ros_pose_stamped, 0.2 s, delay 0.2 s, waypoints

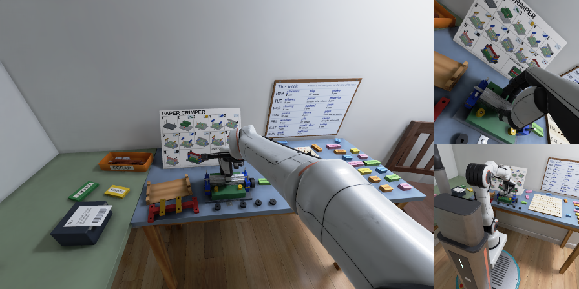R 544 50 74, 0 1 -100, 100 -1 0, 23, tips 21 43 176, 34 88 178, 8 88 178, -14 60 80, -31 59 72. Base. Camera 29 147 577, 84 -9 -54, -11 -99 0
pose: {position: {x: 0.5442, y: 0.0496, z: 0.0742}, orientation: {x: -0.712, y: -0.702, z: -0.001, w: 0.003}}
gripper: {position: 0.0233}
thumb: {thumb_x: 0.0215, thumb_y: 0.0434, thumb_z: 0.1764}
index: {index_x: 0.0340, index_y: 0.0880, index_z: 0.1778}
middle: {middle_x: 0.0085, middle_y: 0.0882, middle_z: 0.1776}
ring: {ring_x: -0.0140, ring_y: 0.0599, ring_z: 0.0796}
little: {little_x: -0.0310, little_y: 0.0592, little_z: 0.0723}
base: {forward: 0.0000, left: 0.0000, turn_left: 0.000}

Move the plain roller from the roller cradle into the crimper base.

pose: {position: {x: 0.5439, y: 0.0494, z: 0.0680}, orientation: {x: -0.708, y: -0.706, z: 0.000, w: 0.002}}
gripper: {position: 0.0087}
thumb: {thumb_x: 0.0254, thumb_y: 0.0790, thumb_z: 0.1634}
index: {index_x: 0.0313, index_y: 0.0706, index_z: 0.1720}
middle: {middle_x: 0.0077, middle_y: 0.0713, middle_z: 0.1704}
ring: {ring_x: -0.0145, ring_y: 0.0596, ring_z: 0.0797}
little: {little_x: -0.0305, little_y: 0.0591, little_z: 0.0722}
base: {forward: 0.0002, left: 0.0005, turn_left: 0.000}
